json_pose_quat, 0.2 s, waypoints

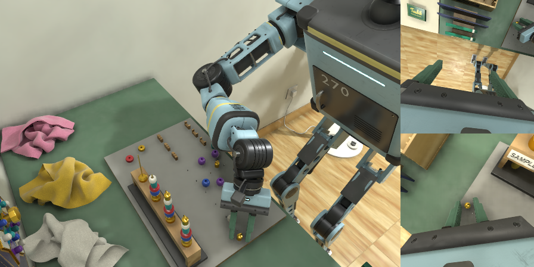R 542 78 33, 37 36 -86, 70 -71 0, 28. L 356 325 352, 0 0 -100, 0 -100 0, 110. Base. Camera 821 311 743, -40 -57 -72, -82 57 0
{"right": {"position": [0.542, 0.078, 0.033], "rotation": [0.100, -0.891, -0.368, -0.248], "gripper": 0.028}, "left": {"position": [0.356, 0.325, 0.352], "rotation": [0.000, 1.000, -0.001, 0.000], "gripper": 0.110}, "base": [0.000, 0.000, 0.000]}

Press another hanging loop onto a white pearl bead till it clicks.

{"right": {"position": [0.541, 0.079, 0.028]}}
